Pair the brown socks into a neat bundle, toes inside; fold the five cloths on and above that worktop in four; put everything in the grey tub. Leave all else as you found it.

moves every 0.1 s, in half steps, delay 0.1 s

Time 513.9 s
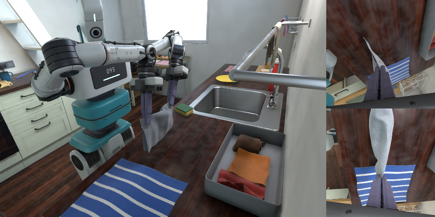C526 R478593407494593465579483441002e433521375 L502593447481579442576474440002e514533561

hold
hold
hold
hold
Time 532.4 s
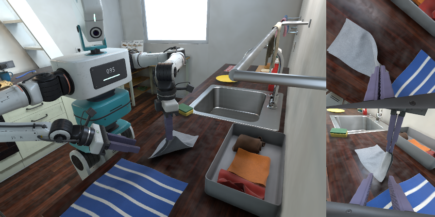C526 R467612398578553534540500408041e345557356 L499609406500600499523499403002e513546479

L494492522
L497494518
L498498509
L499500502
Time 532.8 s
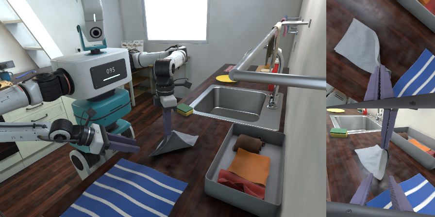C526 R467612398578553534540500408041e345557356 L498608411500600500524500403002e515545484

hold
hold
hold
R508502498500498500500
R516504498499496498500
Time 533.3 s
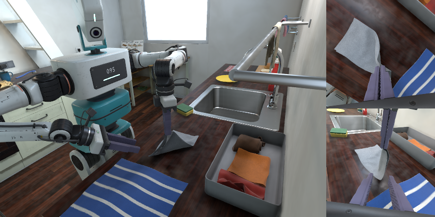C526 R468612398578553534540500408041e345557356 L498608411500600500524500403002e515545484

R524506497501496498500
R531506498501494498500
R534508497501494498500
R535512499501494498500
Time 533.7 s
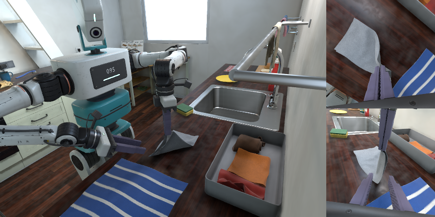C526 R474613397577551538544500410041e351558353 L498608411500600500524500403002e515545484

R532514502501494498500
R530514504499494498500
R531514506e544498486
R531516508500500500500
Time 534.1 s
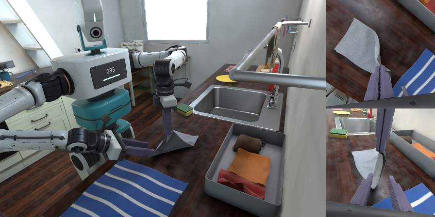C526 R481616398576550541548500412041e360560349 L498608411500600500523500403002e515545484

R530516512
R529520515
R527518515
R523518514
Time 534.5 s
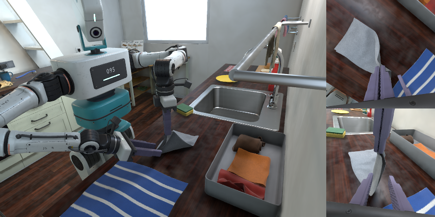C526 R488620401576550541548500412041e370560347 L498608411500600500523500403002e515544484

R518514512
R513510509
R505504505
R501502502
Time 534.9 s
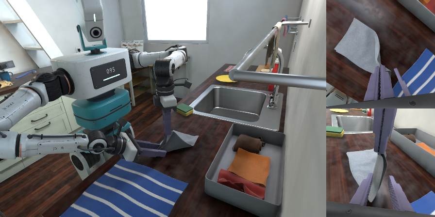C526 R491623404576550541548500412041e376563346 L498608411500600500523500403002e515544484

R500500500
hold
R500500500500500500460
hold
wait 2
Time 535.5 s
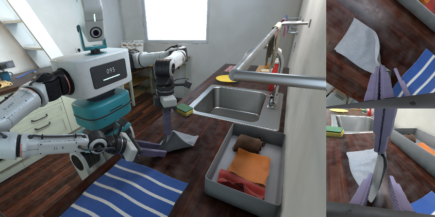C526 R491623404576550541548500412037e376564346 L498608411500600500524500403002e515544484

hold
hold
hold
hold
R501494502498498501500 L501494504498496501500
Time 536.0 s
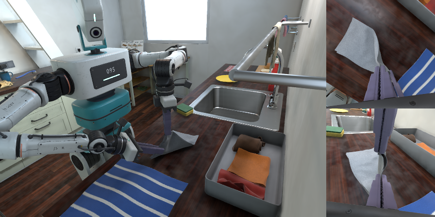C526 R491623404576550541548500412003e376564346 L498608411500600500524500403002e515544484

R504486505494496502500 L505488509494492502500
R505480509489492505500 L508482512490490503500
R507474511487492506500 L509480516489488505500
R508470512485490506500 L510476520487484506500
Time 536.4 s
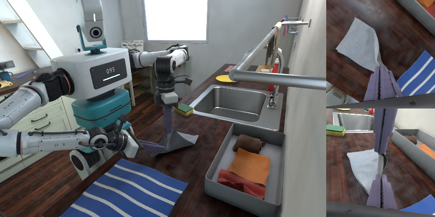C526 R492621405574553541551497414003e377561346 L498605412499600495528496404002e518544488

R510466512485490504500 L510472522485482506500
R510462514483488505500 L513470523483482507500
R511462516483488507500e535464501 L513470523485482506500
R513462517483490507500 L513470523486482508500
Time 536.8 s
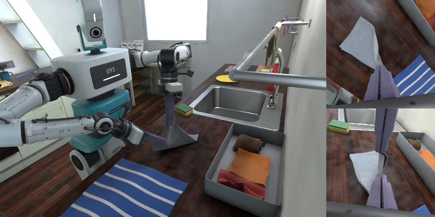C526 R494613407569561540557489419003e383556345 L501599417496599483541487410002e523543500

R512462515483490507500 L513468525486482508500
R513460517483488505500 L514468527486482508500
R516458520483488505500 L514468527485482506500
R516458520485490506500 L516468529485484506500
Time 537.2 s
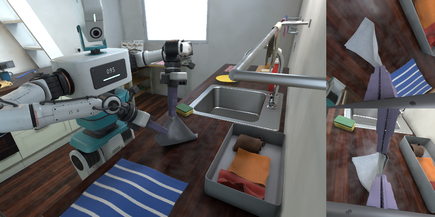C526 R496604411562569537565481426003e391548346 L504592423494596471554479418002e526543513

R515456519485490506500 L516466527486484508500
R515456519483488505500 L515466525486482508500
R517454516483490505500e543454519 L514464521486482508500
R516454512485490506500e537454521 L514462519486484508500
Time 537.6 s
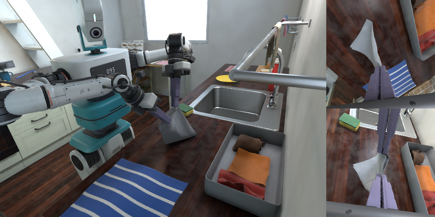C526 R500595415556576533571476434003e401540349 L507585429493591459565473429002e527544527

R515452510487490506500 L513460517488486508500
R515450510488492503500 L514460515489488507500
R517448508488492503500 L518456512489488505500
R520448505487492504500 L519456509489488505500
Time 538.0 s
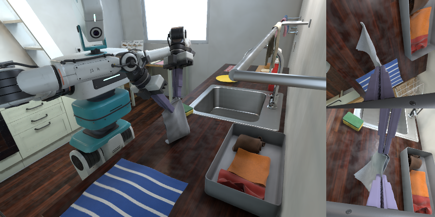C526 R503584418551581528577472442003e409531354 L510576433493586450574471439002e526544536

R521450500487492504500 L520456505489488505500
R522454496490494501500 L520458499491490505500
R523456492491496498500e514474519 L521458492492492500500
R527454484492498494500 L525458487493496496500
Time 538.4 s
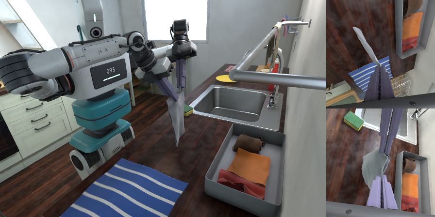C526 R508573419547585524581469449003e415525359 L514566434495582442580469449002e525543540

R533454483493500491500 L531458483493498491500
R540458479495500491500 L536460480493500491500
R543462476495500491500 L541462476493500491500
R543468476493500491500 L543466476493500491500
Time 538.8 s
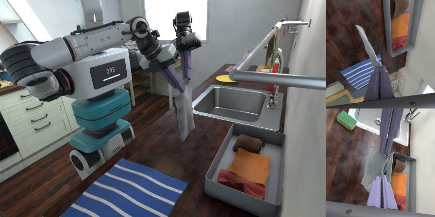C526 R515563415551583520579463452003e418521362 L521557430499579438579463451002e525540538

R543472476493500491500 L543472476495500489500
R545478475495500491500e513494511 L543478476495498489500
R546484473495500491500 L543484474493498491500
R546486471495502491500 L544488473494500493500
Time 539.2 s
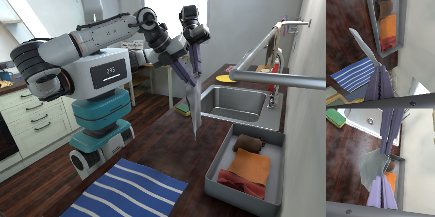C526 R525557409556581517577456454003e422521365 L531551425505576436576456453002e525538533

R546488471495502491500 L546492473496500493500
R546488471495500491500 L544492473496498493500
R541492474496500493500 L539494475496498493500
R533496478496500495500 L532496479496500495500
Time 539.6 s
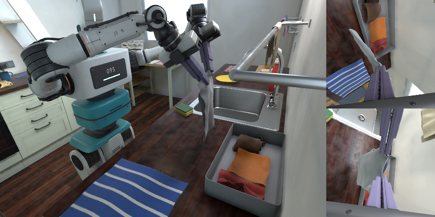C526 R535554403561578514574450455003e426522368 L540548419508574433574450455002e525538528

R525498485496500495500 L525498485496500495500
R512500492 L512498492
R503500497
hold
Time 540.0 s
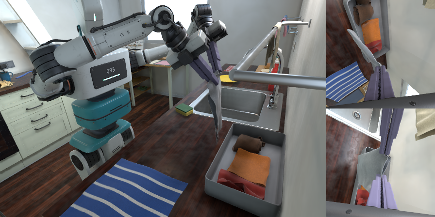C526 R540553400563576513573447456003e429523369 L546548416511572432572447456002e525538525

L500500500
hold
hold
hold
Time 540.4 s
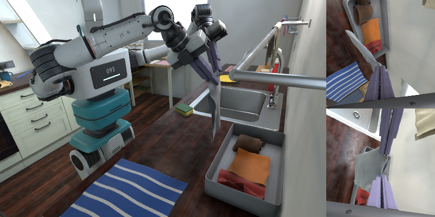C526 R540553400563576513572447456003e429523369 L546548416511572432572447456002e525538525

hold
hold
hold
hold
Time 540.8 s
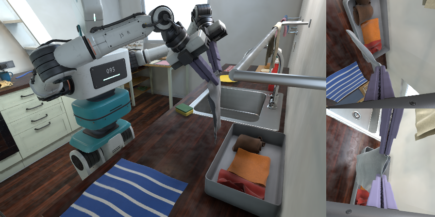C526 R540553400563576513572447456003e429523369 L546548416511572432572447456002e525538525

hold
hold
hold
hold
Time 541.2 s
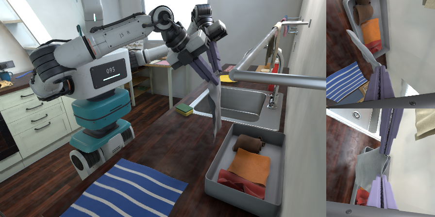C526 R540553400563576513572447456003e429523369 L546548416511572432572447456002e525538525

hold
hold
hold
hold
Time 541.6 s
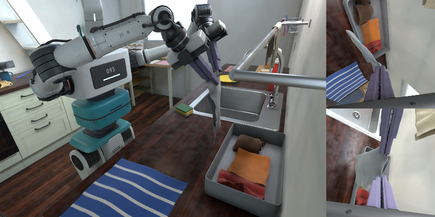C526 R540553400563576513572447456003e429523369 L546548416511572432572447456002e525538525

hold
hold
R505498495498500501500 L507500494
R510498491496502501500 L514500490
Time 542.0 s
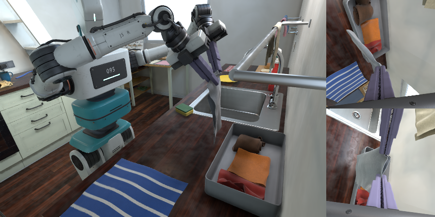C526 R540553399563576512572447456003e429523369 L546548416511572432572447456002e525538525

R515500488496502499500e508492512 L519500485498500499500
R518500483496504499500 L524502481e498496486
R519498480494504500500 L527502478497500497500
R523500479492504500500 L529502477
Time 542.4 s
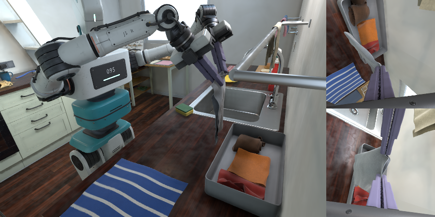C526 R544553396563577509572446456003e431522372 L551548412511571431572446456002e525537522

R525502479494504500500 L532506479498500499500
R526502480494504500500 L532506479496500499500
R528504480 L532510479497500497500
R530510479498500499500 L532514481
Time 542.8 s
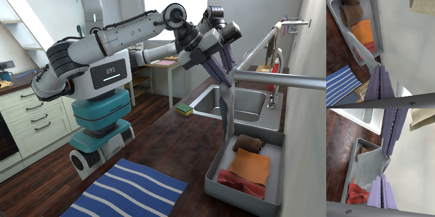C526 R550554392563577503571444457003e435522376 L557549407511570429571444457002e525538517

R528518482 L532518481499500498500
R525524485499500496500 L528522482498500499500
R516528489 L520526488
R509528493 L511528495
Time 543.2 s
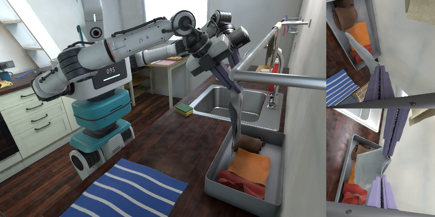C526 R555557389564577503570443457003e440526379 L563553403512569429570444457002e525540512

R503530497 L505530496499500498500
R501530498 L504530499
R501526498e496502493 L502526499
R500520500e496500495 L500520500
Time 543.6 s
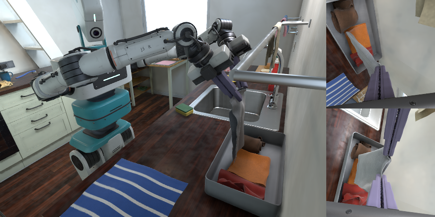C526 R556565388564576503570443457003e440529377 L565560402512569428570443457002e526543512

R499510502 L501510502
R500504500
L500500500
hold
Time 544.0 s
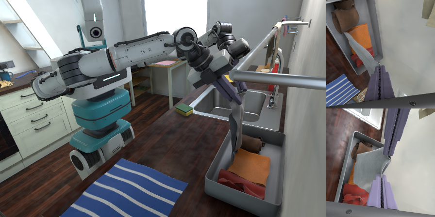C526 R556567388564576503570443457003e440530376 L565562402512569428570443457002e526545513

hold
L500500500
hold
hold
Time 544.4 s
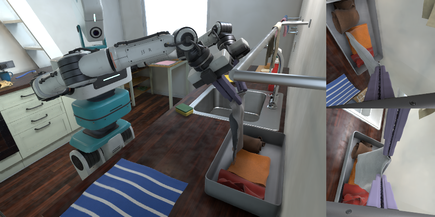C526 R556567388564576503570443457003e440530376 L565562402512569428570443457002e526545513

hold
hold
hold
hold
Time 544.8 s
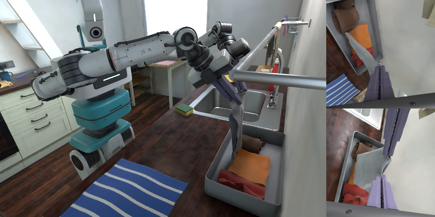C526 R556567388564576503570443457003e440530376 L565562402512569428570443457002e526545513

hold
hold
R500502492 L500500494
R500506485498500499500 L500502485499500498500
R502512483497500497500 L504508484499500496500
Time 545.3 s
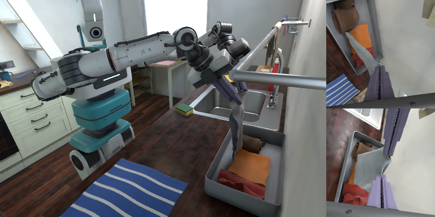C526 R556567387564576503570443457003e440530376 L565562402512569428570443457002e526545513

R506518486497500497500 L507516488499498496500
R511522489496500495500 L512522490496498495500
R514526492496500495500 L516524491496500493500
R518524489496500493500 L522524488496500493500
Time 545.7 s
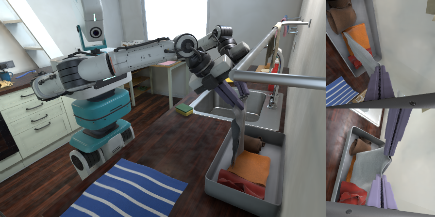C526 R558570384566575501568440459003e439532375 L566566399515567428568440458002e526546511

R523518485496500493500 L525520485496500493500
R524516483496502493500 L527516484496500493500
R525516485493502491500 L529516484493500491500
R525516485493500491500 L527516484493500491500
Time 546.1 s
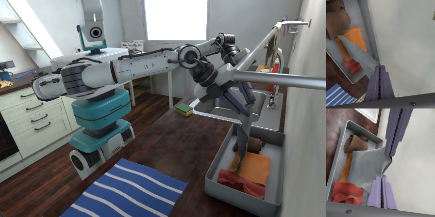C526 R562575381570571499565436460003e441536375 L571570396518564425565436460002e526549509

R523518485495500491500 L527518484495498491500
R523518485495500491500 L525520485495498491500
R521520486493500491500 L523520485495500491500
R521520486493500491500 L523520487493500491500
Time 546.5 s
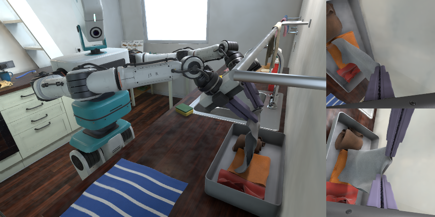C526 R568579378574567496561430463003e443540376 L577574392522560423561430463002e525553507

R521522486495500491500 L523522487493500491500
R521524486495500491500 L523522487495498491500
R521524486495500491500 L522524488496498493500
R519524486496500493500e508516508 L520524488496500493500
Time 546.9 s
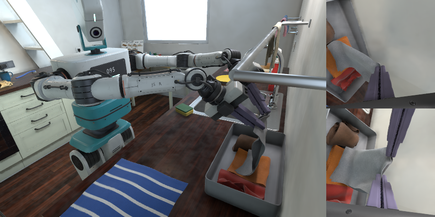C526 R573584375579562494556425466003e444545376 L582579389525555421556425465002e525557504

R519524486494500493500e507512511 L520524488495500491500
R519524486494500493500 L522526488495498491500
R521526486496502493500 L522526488494500493500
R521528486496502493500 L522526488494500493500
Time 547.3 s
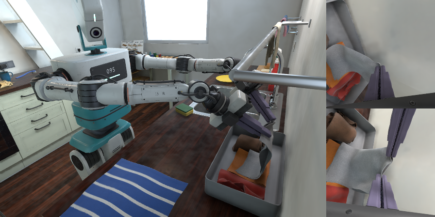C526 R577590372582557492552421469003e447549379 L587585386529551419552421468002e524561502

R521528486496500493500 L520528490496498493500
R518526489496500493500 L516526491496498493500
R514526490496500493500 L512524492496500493500
R509524493 L508526498
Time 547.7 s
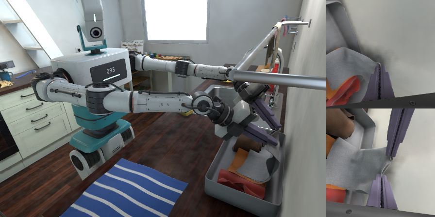C526 R581596370585553491548417470003e450555383 L591591384531547417548417471002e522565498

R501524498 L500524500
R493520504501500502500 L489522507503500503500
R484522511502500506500 L477524515504500505500
R480522512505500509500 L472522518504500507500
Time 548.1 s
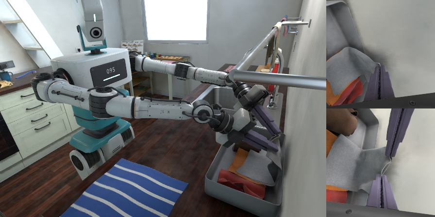C526 R582601369585551490547417471003e450559384 L590596384531547417547417471002e522568498

R480522512507500511500 L472522518507500511500
R478520512508500512500 L473524516508500512500
R478520512508500512500 L475524515508500512500
R481518514508500512500 L477522515508500512500
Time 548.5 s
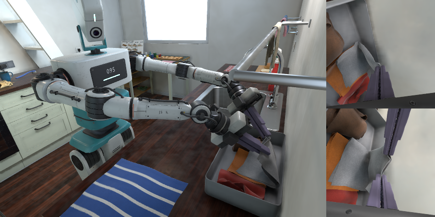C526 R578605372582557492552421468003e448558381 L585601388528551419552421468002e524569505

R481516514507500511500 L479518514507500511500
R484512511505500509500 L482514511507500509500
R489510507504500507500 L488510508504500507500
R495506504 L493504504
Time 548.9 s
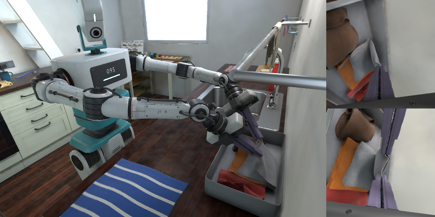C526 R573609374576565495559428464003e447558379 L580606391524558422559428464002e524569507

hold
hold
hold
R499502502500502500500 L499504502502502501500
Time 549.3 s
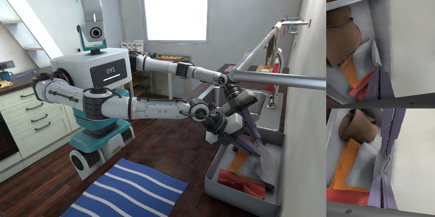C526 R573610375575566496560429463003e447558380 L579606391523559423560429464002e525569508

R498504507501504502500 L500510506502504501500
R499508513503506503500 L499514513502506501500
R500512516503508503500 L498518517503506503500
R498516515501508504500 L498520515505506503500
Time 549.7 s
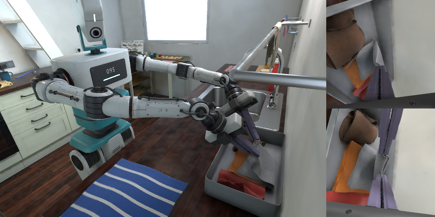C526 R573612377574567494560431460003e448557380 L579608393519561423560431460002e524570508

R497516513501508504500e510492512 L495520514505506503500
R497518511503508503500 L494520510505506503500
R496518509504508505500 L496522509505506503500
R496522507504506505500 L495524505505504503500
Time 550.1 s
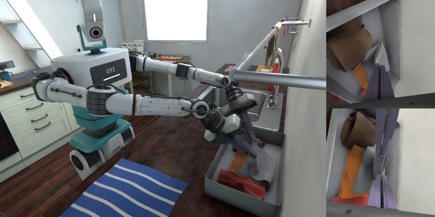C526 R572615379572569491559433456003e449556382 L578613396514564424559433455002e524571508

R496522507505504505500 L495526505505502505500
R495524505505502505500 L495526505505502505500
R497522505504502505500 L495524505505502503500
R497518505504502505500 L497518503505502503500
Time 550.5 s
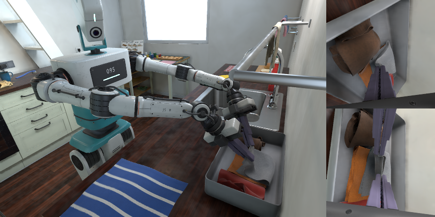C526 R571620381569572491560436452003e451558385 L577619397511567426560437452002e524572507

R499514502 L497512503
L498506501
R500500500500502500500
hold
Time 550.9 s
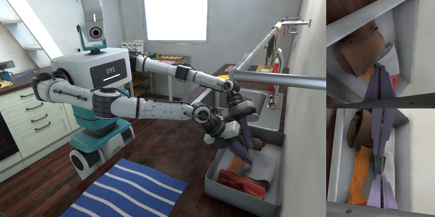C526 R571623381567573491561438450003e451560386 L576621398510568427561438450002e523573506

R500500500
hold
R497502503 L498500501
R493504506 L495502504
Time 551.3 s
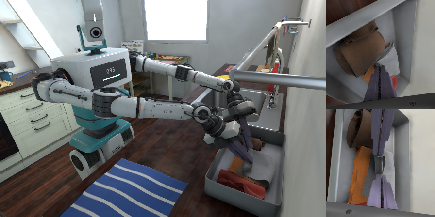C526 R571623381567573491561438450003e451560386 L576621398510568427561438450002e523573506

R491502505 L493502506
R491502505500500500515 L495502504501500502516
R495502504 L496502501
hold
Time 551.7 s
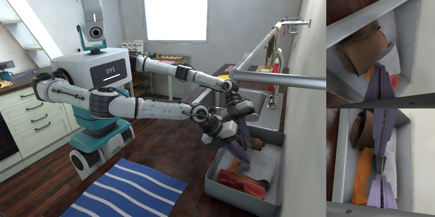C526 R569623383567573491561438450003e450559384 L575621399510568428561439450002e523573507

hold
hold
hold
R498500501
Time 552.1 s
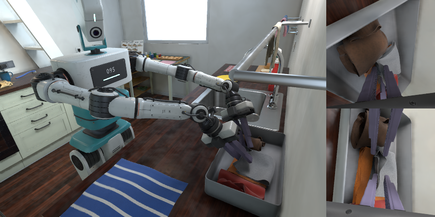C526 R569623382567573491561438450018e450559384 L575622399509568428561439450018e523573507

R495494504502500501500 L497492503
R489484505 L494484508502500501500
R483476507503500503500 L491478513
R481472507 L487472514503500503500
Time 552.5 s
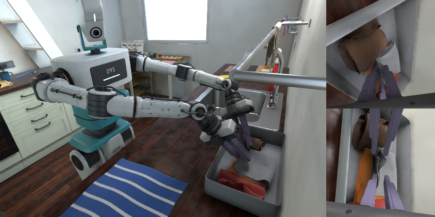C526 R567621383567574492561439449018e449558382 L574619400509569428562440449018e524573508

R477468506504498505500e489470482 L486466518505496505500
R474466505505496509500e488468485 L487464520509494504500
R473464499505496511500 L486464518511492503500
R472464495505494511500 L486464518512488505500
